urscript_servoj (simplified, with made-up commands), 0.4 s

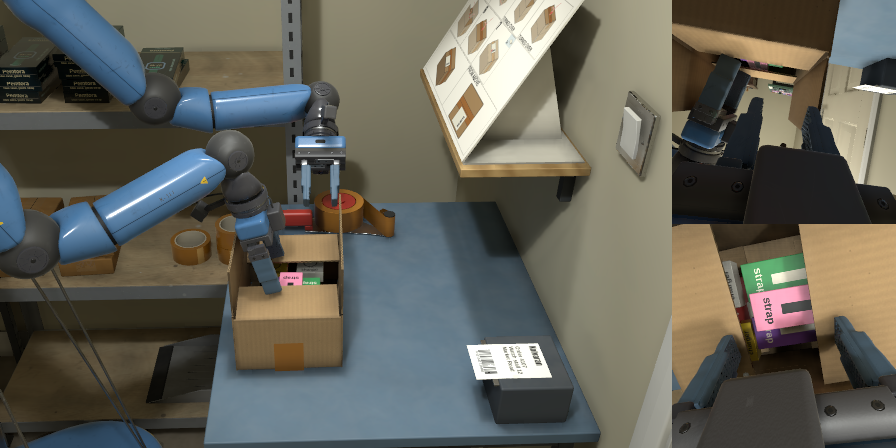R joints -30 15 93 -7 -95 28, 523 6 126, 26 0 -97, 1 -100 0, 94. L joints 13 31 60 59 -102 84, 602 148 183, 0 -87 -50, 100 0 0, 40. Torso joints 754. Base. Camera 617 -993 834, 1 85 -53, 100 -1 1
right: servoj([-0.5211, 0.2646, 1.6207, -0.1302, -1.6535, 0.4808])
right: rq_move(0)
left: servoj([0.2355, 0.5433, 1.0422, 1.0363, -1.7799, 1.4614])
left: rq_move(145)
set_torso([0.754])
set_base([0.000, 0.000, 0.0000])

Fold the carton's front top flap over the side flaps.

right: servoj([-0.5211, 0.2641, 1.6171, -0.1290, -1.6510, 0.4816])
left: servoj([0.2088, 0.7053, 0.7261, 1.1051, -1.7052, 1.3450])
set_base([0.000, 0.000, 0.0003])
